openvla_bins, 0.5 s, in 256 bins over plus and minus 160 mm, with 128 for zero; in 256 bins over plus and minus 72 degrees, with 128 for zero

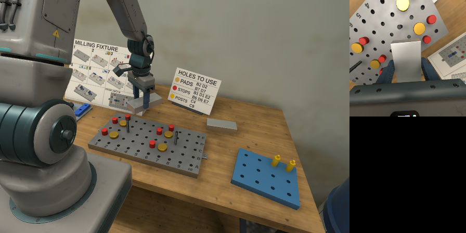R -134 -59 769, -10 80 59, -66 -49 56, 56. Base. Camera 552, 9 -81 -58

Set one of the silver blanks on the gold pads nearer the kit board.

68 149 85 133 88 98 92 128 128 128
